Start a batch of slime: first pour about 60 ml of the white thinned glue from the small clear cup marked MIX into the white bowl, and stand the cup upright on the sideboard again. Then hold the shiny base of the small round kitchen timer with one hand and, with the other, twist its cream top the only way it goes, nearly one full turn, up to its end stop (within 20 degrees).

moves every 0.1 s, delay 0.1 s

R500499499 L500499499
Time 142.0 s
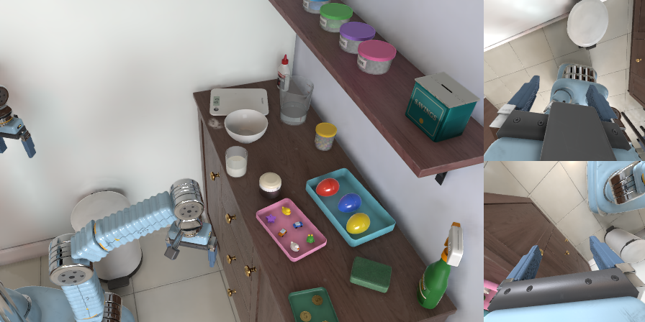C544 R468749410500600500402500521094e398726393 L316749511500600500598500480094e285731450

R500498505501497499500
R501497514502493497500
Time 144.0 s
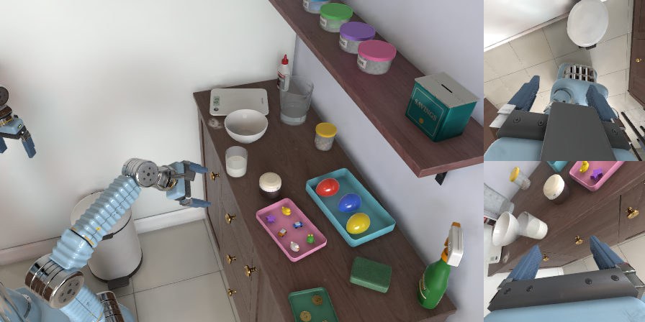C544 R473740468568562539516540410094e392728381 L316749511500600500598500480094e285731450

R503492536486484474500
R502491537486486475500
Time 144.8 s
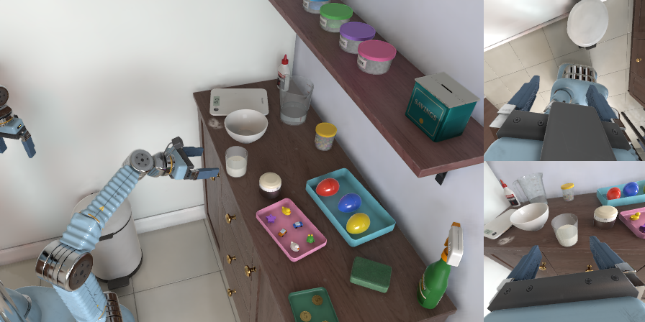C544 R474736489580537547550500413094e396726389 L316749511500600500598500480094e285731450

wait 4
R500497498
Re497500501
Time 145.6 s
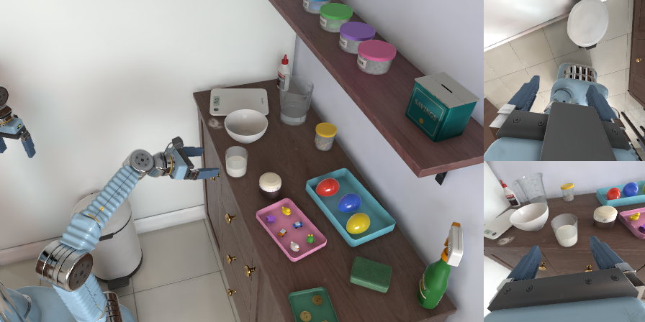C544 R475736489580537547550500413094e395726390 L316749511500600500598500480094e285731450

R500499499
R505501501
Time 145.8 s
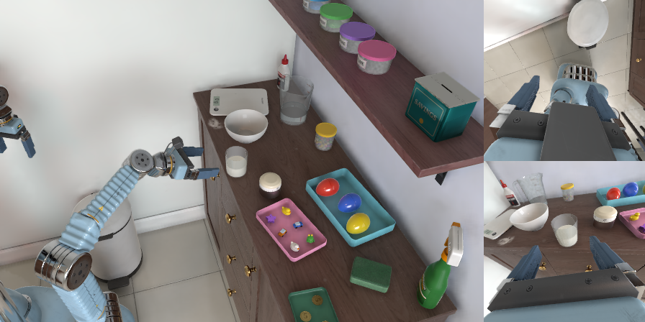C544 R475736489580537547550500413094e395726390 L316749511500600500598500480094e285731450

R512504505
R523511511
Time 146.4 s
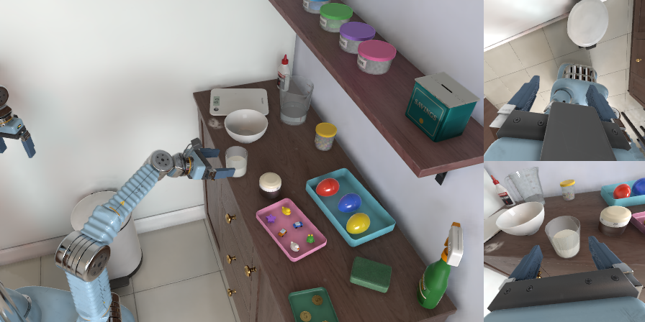C544 R487742495580538547551500414090e405726396 L316749511500600500598500480094e285731450

R520511510501500500493
R511506506
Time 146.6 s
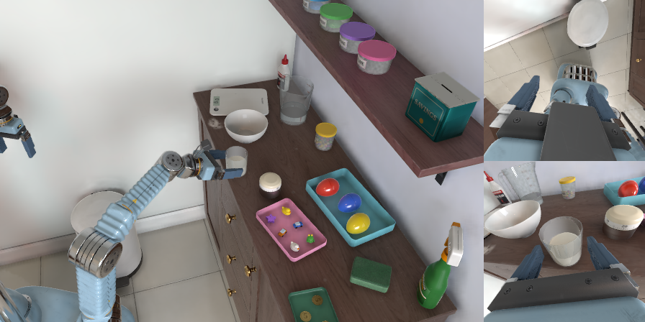C544 R494747499580538547551500414079e411727399 L316749511500600500598500480094e285731450

R506503503
R502500501500500499500
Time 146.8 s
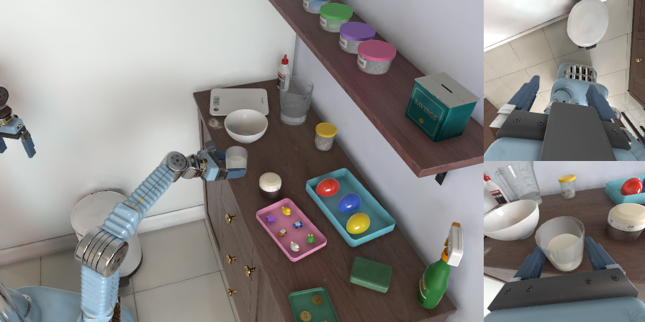C544 R496748500580538547551500414078e415727400 L316749511500600500598500480094e285731450

hold
hold
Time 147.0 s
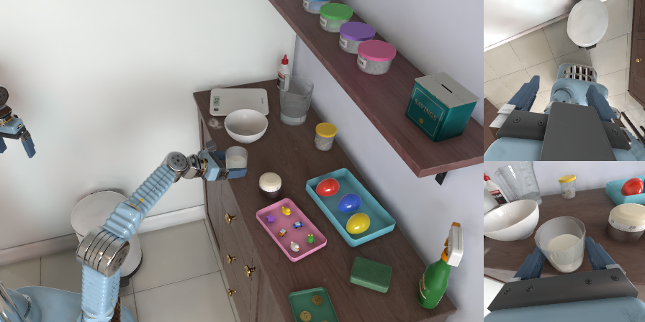C544 R497749501580538547551500414078e415727401 L316749511500600500598500480094e285731450

R499498499500500500491
hold
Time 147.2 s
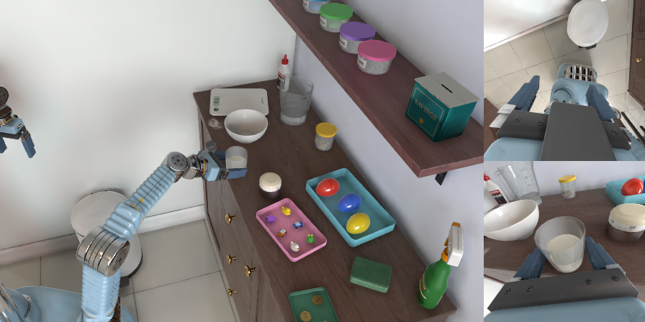C544 R497749501580537547551500414076e415727401 L316749511500600500598500480094e285731450

R499498499500500500491
hold
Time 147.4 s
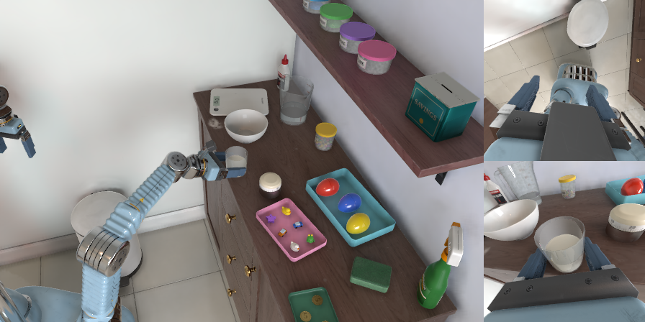C544 R496749501580538547551500414069e415727401 L316749511500600500598500480094e285731450

hold
hold
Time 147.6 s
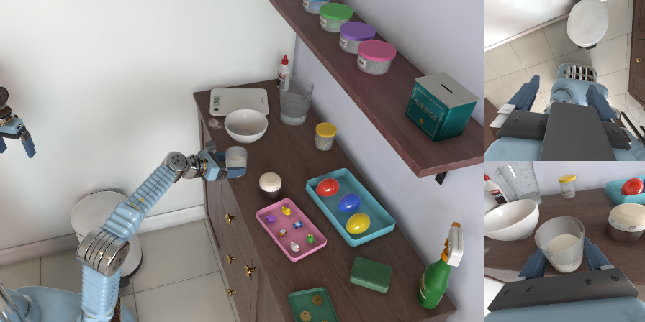C544 R496749501580538547551500414067e415727401 L316749511500600500598500480094e285731450

R500493500500500500491
R500486500
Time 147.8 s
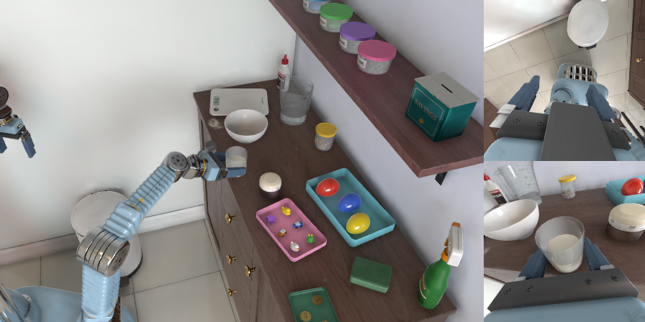C544 R496748501580538547551500414067e415727401 L316749511500600500598500480094e285731450

R499476501
R499467501
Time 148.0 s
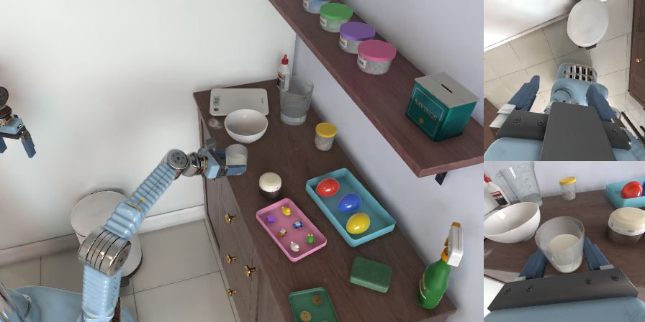C544 R497746501580538547551500414067e416728401 L316749511500600500598500480094e285731450

R498459503501498501500
R498455506503496503500
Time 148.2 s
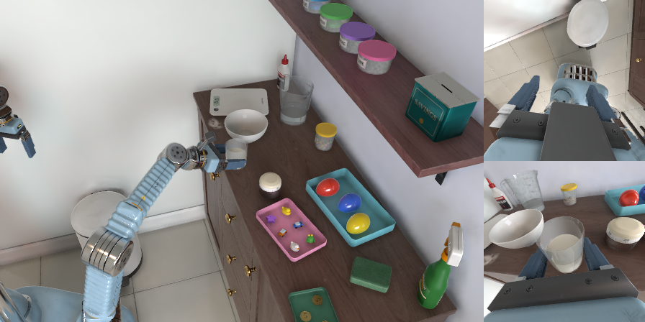C544 R496739501580538547551500414067e418728401 L316749511500600500598500480094e285731450

R495454513505493507500
R494459522507491510500
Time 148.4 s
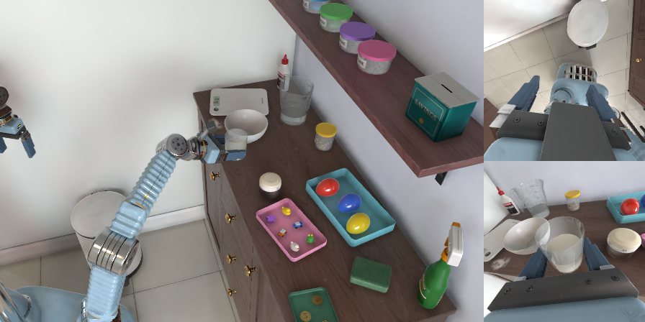C544 R496730503577540550554503416067e421729402 L316749511500600500598500480094e285731450

R492471531509489512500
R492483537510488512500
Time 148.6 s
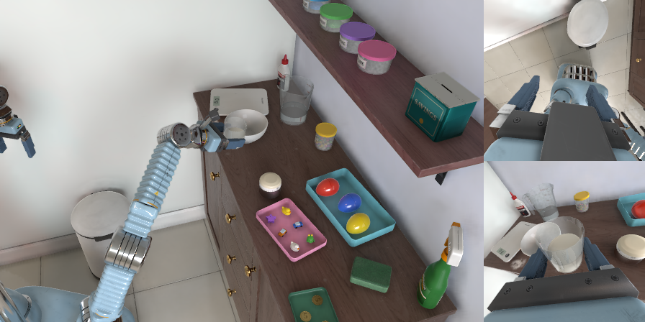C544 R494722508570543557559512420067e429732405 L316749511500600500598500480094e285731450

R490492541511487512500e532521530
R490497541511488511500
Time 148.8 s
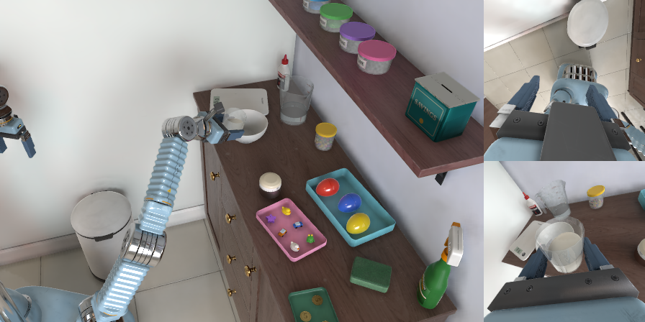C544 R493720516560545566564523426067e436736411 L316749511500600500598500480094e285731450

R490499541512488511500
R489499541513489511500
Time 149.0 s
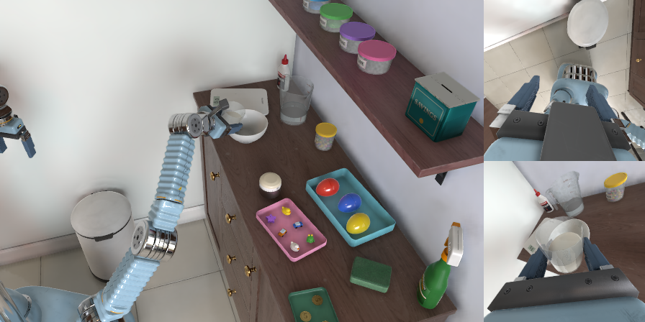C544 R491720525550545574567533434067e442740418 L316749511500600500598500480094e285731450

R489499542513489511500
R489499544513489510500
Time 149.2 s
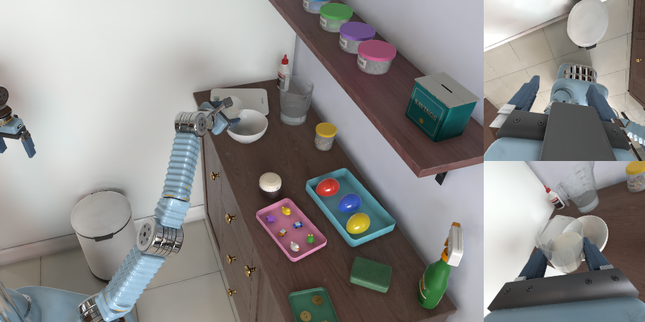C544 R489720533541541581569545443067e444743423 L316749511500600500598500480094e285731450

R490498541511491508500
R491498536510493507500
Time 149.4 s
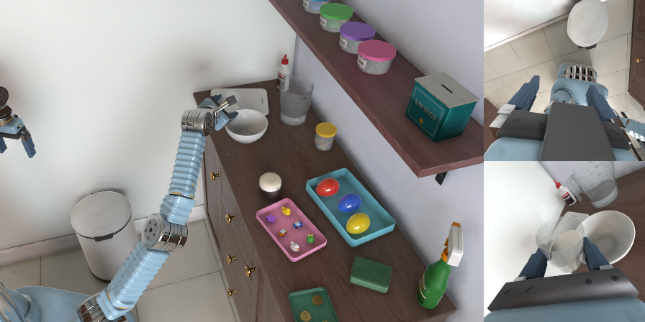C544 R486721542532537587569554452067e446747430 L316749511500600500598500480094e285731450

R493497526507496504500
R496498516504498502500
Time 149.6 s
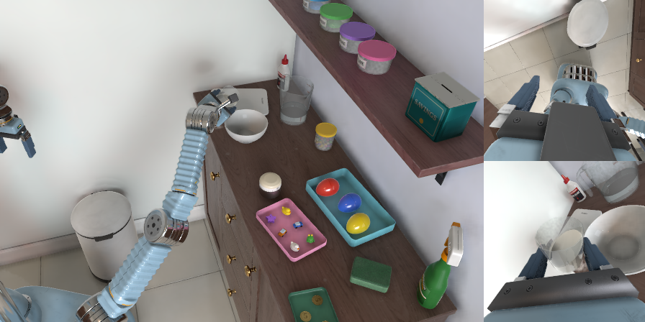C544 R485721549526533591569560458067e446750437 L316749511500600500598500480094e285731450

R497497507
hold
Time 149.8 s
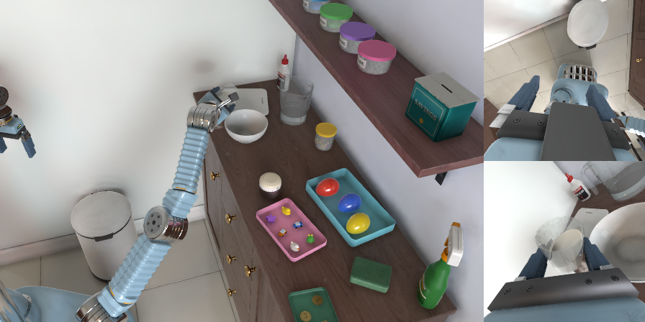C544 R484721552525532592568561460067e445752440 L316749511500600500598500480094e285731450

hold
hold
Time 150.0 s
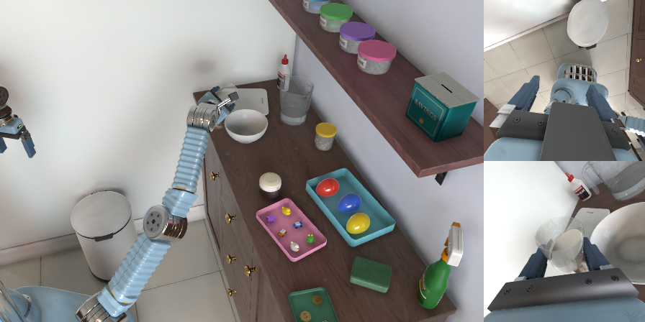C544 R484721552525532592568561460067e445752441 L316749511500600500598500480094e285731450

hold
hold
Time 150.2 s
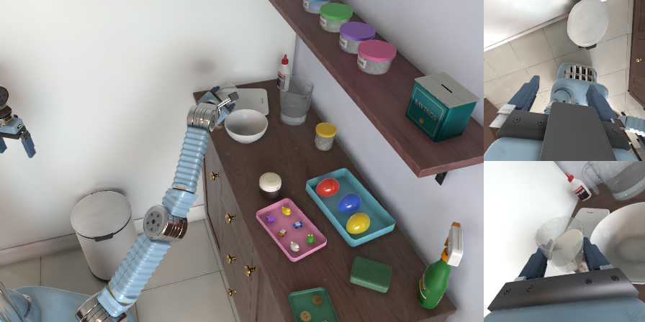C544 R484721552525532592568561460067e445752441 L316749511500600500598500480094e285731450

hold
hold
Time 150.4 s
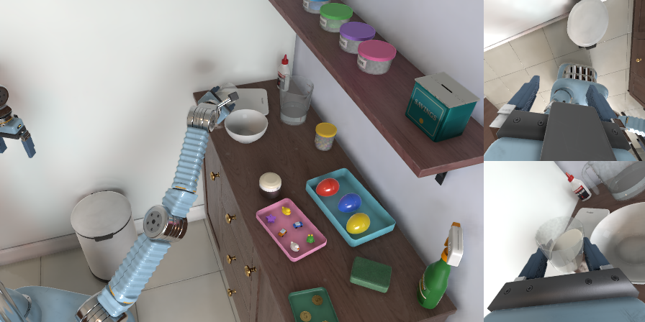C544 R484721552525532592568561460067e445752441 L316749511500600500598500480094e285731450

hold
hold
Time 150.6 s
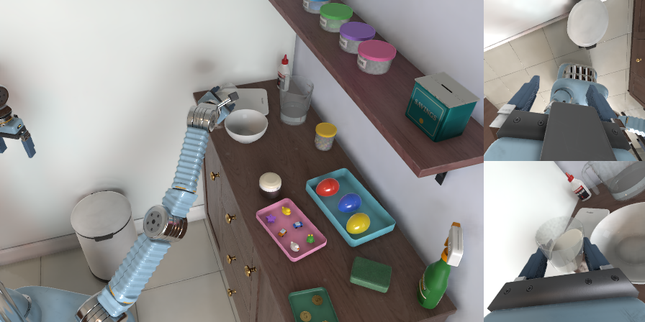C544 R484721552525532592568561460067e445752441 L316749511500600500598500480094e285731450

hold
hold
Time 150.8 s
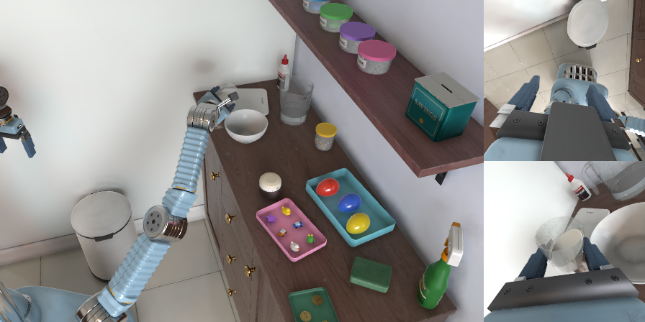C544 R484721552525532592568561460067e445752441 L316749511500600500598500480094e285731450

R499499500504500506500
R498500500507500512500
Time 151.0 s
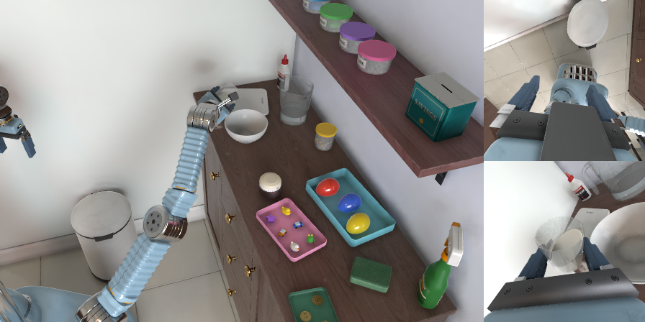C544 R484721552525531592568562460067e445752441 L316749511500600500598500480094e285731450

R498501499508500515500
R497500499508499514500
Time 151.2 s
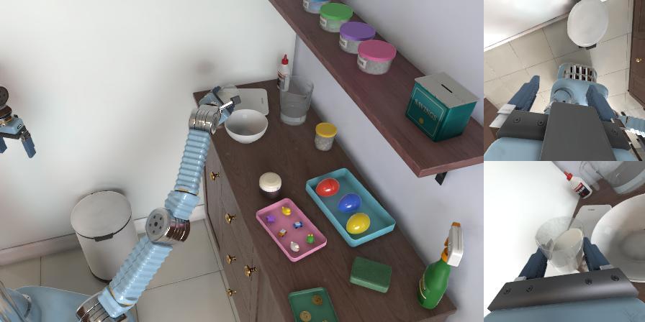C544 R484721552522529593561570464067e447752439 L316749511500600500598500480094e285731450

R498500499506499511500
R499499499504500508500
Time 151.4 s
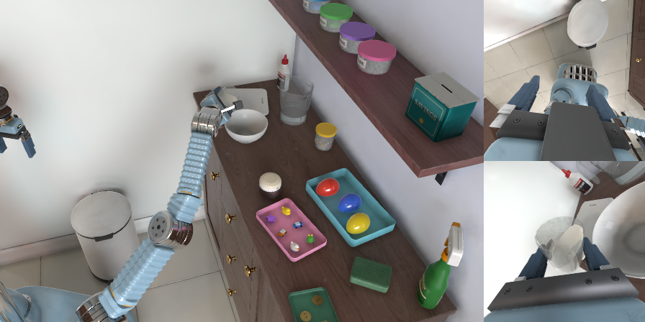C544 R484722552519526595554578468067e449753436 L316749511500600500598500480094e285731450

R499498499503500506500
R499498499503500505500
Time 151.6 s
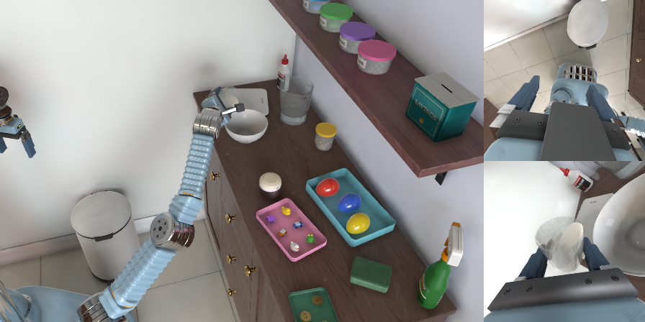C544 R484722552518525595550581470067e450753435 L316749511500600500598500480094e285731450

R499498499503500505500
R499498499503500505500e506504498
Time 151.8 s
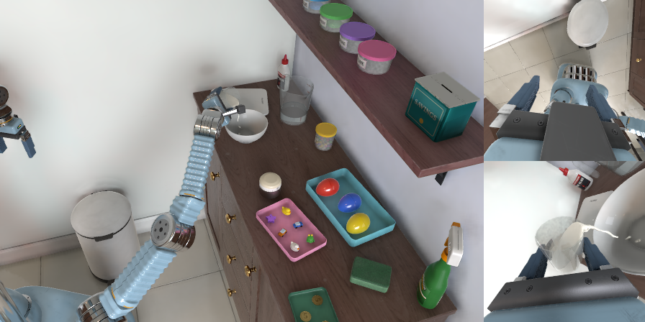C544 R484722552517523596547583471067e451753434 L316749511500600500598500480094e285731450

R499499499503500505500
R500499499503500505500
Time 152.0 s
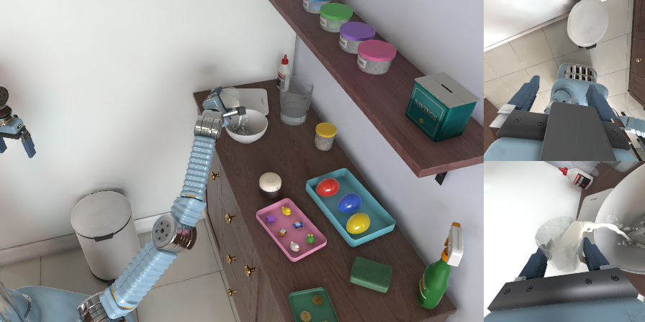C544 R484722552516522596545585473067e452753434 L316749511500600500598500480094e285731450

R499499499503500505500
R499498499503500505500
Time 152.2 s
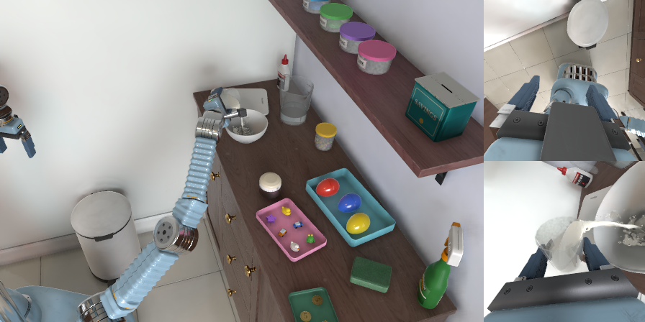C544 R484722552515521597541588475067e453754433 L316749511500600500598500480094e285731450

R500499499503500504500
R500498499503500504500
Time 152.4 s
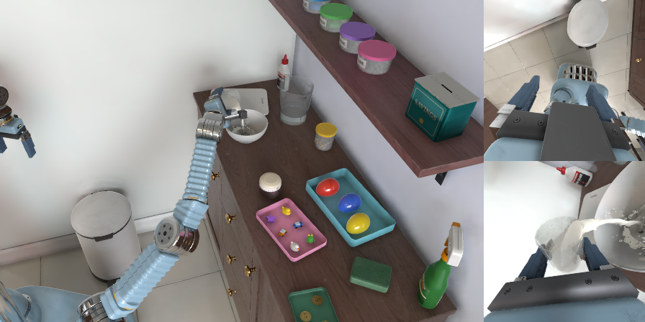C544 R484722552514519597537590477067e454754432 L316749511500600500598500480094e285731450

R500498499502500504500
R499498499502500504500
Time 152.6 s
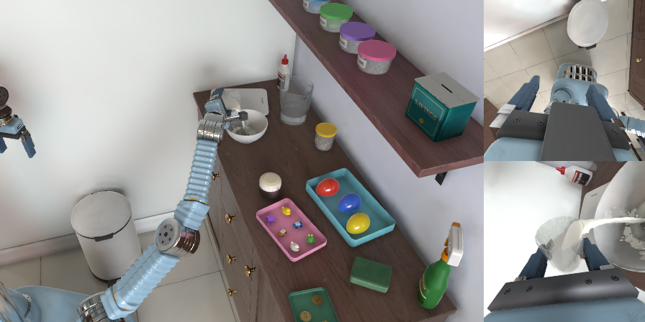C544 R484722552514518597536591478067e454754431 L316749511500600500598500480094e285731450

R499498499502500503500
R499498499502500503500
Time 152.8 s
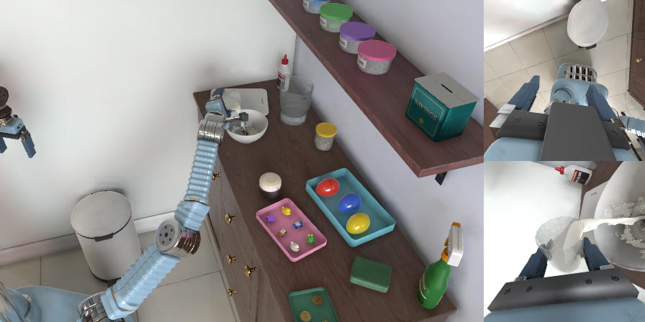C544 R484723552513517598532592479067e455755431 L316749511500600500598500480094e285731450

hold
hold
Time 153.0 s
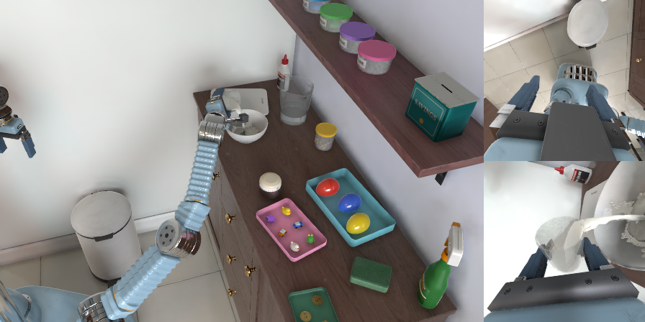C544 R484722552513516598530593480067e455755430 L316749511500600500598500480094e285731450

R499498499499500498500
R499498499497500495500
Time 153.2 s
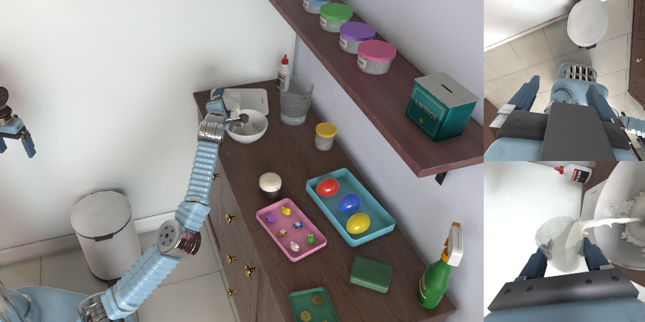C544 R484723552513516598530593480067e455755430 L316749511500600500598500480094e285731450

R498497500495500489500
R497496500492500485500
